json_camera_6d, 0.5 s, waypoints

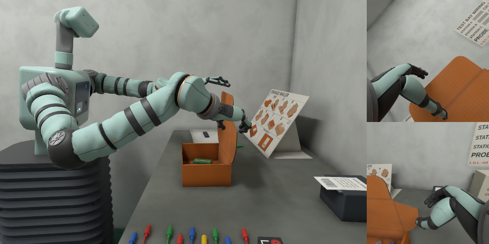R 134 14 676, 19 52 83, 97 2 -23, 35, tips 13 15 104, 17 63 105, 3 63 105. L 126 -91 871, 81 58 0, -56 79 26, 81, tips 12 10 103, 18 -89 104, 3 -90 105. Base. Camera 368, 0 -98 -20
{"right": {"position": [0.134, 0.014, 0.676], "rotation": [0.135, -0.855, 0.500, 0.972, 0.017, -0.233], "gripper": 0.035, "thumb": [0.013, 0.015, 0.104], "index": [0.017, 0.063, 0.105], "middle": [0.003, 0.063, 0.105]}, "left": {"position": [0.126, -0.091, 0.871], "rotation": [-0.151, 0.206, -0.967, -0.563, 0.786, 0.255], "gripper": 0.081, "thumb": [0.012, 0.010, 0.103], "index": [0.018, -0.089, 0.104], "middle": [0.003, -0.090, 0.105]}, "base": [0.000, 0.000, 0.000]}

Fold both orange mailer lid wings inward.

{"right": {"position": [0.135, 0.015, 0.675], "rotation": [0.135, -0.856, 0.500, 0.972, 0.018, -0.233], "gripper": 0.036, "thumb": [0.013, 0.015, 0.104], "index": [0.017, 0.063, 0.105], "middle": [0.003, 0.063, 0.105]}, "left": {"position": [0.138, -0.057, 0.878], "rotation": [-0.158, 0.205, -0.966, -0.491, 0.832, 0.257], "gripper": 0.081, "thumb": [0.012, 0.009, 0.104], "index": [0.018, -0.089, 0.104], "middle": [0.003, -0.089, 0.105]}, "base": [0.000, 0.000, 0.000]}
